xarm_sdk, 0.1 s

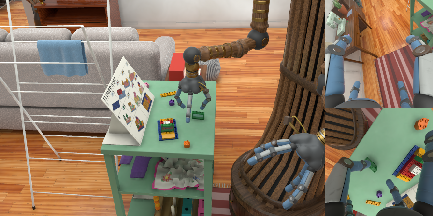R 474 -207 854, 0 -1 -100, 78 -63 1, 72, tips 0 -46 179, 145 0 158, 0 46 179, -146 0 158. L 589 491 1042, 71 -27 -65, -29 -95 8, 195, tips 0 110 179, 110 0 179, 0 -110 179, -110 0 179. Base. Camera 1195 1073 1869, -33 -75 -57, -90 44 -7
right.set_servo_cartesian([474.4, -206.9, 853.8, 179.6, 0.3, 50.9])
right.set_gripper_position(315)
right.move_thumb(0.0, -45.8, 178.7)
right.move_index(145.4, 0.0, 157.7)
right.move_middle(0.1, 46.1, 178.7)
right.move_ring(-145.9, -0.2, 157.6)
left.set_servo_cartesian([588.8, 491.5, 1042.3, 173.3, -49.0, -11.7])
left.set_gripper_position(850)
left.move_thumb(0.0, 109.7, 178.8)
left.move_index(109.8, 0.0, 178.8)
left.move_middle(0.0, -109.8, 178.8)
left.move_ring(-109.8, 0.0, 178.8)
base.move(0.0, 0.0, 0.0)

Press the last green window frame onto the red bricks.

right.set_servo_cartesian([449.0, -212.4, 850.3, 179.8, -0.2, 48.1])
right.move_thumb(0.0, -45.3, 178.7)
right.move_index(145.1, 0.0, 158.0)
right.move_middle(0.0, 46.3, 178.7)
right.move_ring(-145.7, -0.2, 157.8)
left.set_servo_cartesian([588.7, 491.4, 1042.2, 173.3, -48.9, -11.7])
base.move(0.1, 0.0, 0.0)
